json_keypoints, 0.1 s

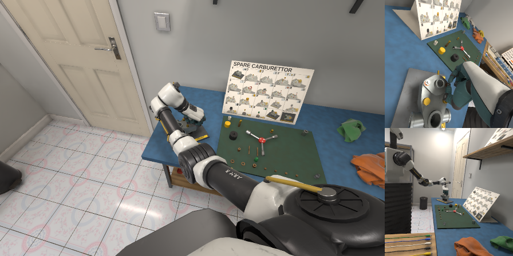R 542 -282 99, 0 1 -100, -41 -91 -1, 2, tips 17 34 105, 18 59 108, 7 43 70, -9 40 62, -21 39 56. Base. Head -26 49. Camera 70 -37 694, 58 -28 -76, -43 -90 1
{"arm": {"points": [542.5, -283.5, 218.8, 547.0, -272.1, 98.9, 538.0, -292.0, 98.7], "thumb": [16.7, 34.3, 105.4], "index": [18.3, 59.1, 107.9], "middle": [6.6, 43.2, 69.8], "ring": [-9.4, 39.8, 61.8], "little": [-21.0, 39.1, 55.9]}, "base": [0.0, 0.0, 0.000], "head": [-0.448, 0.851]}

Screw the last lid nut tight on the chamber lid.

{"arm": {"points": [542.1, -284.4, 219.2, 540.9, -272.8, 99.3, 542.4, -294.4, 99.2], "thumb": [17.1, 35.4, 105.9], "index": [18.4, 57.4, 107.9], "middle": [6.6, 43.2, 71.9], "ring": [-9.9, 39.8, 64.2], "little": [-20.8, 39.1, 58.0]}, "head": [-0.446, 0.851]}
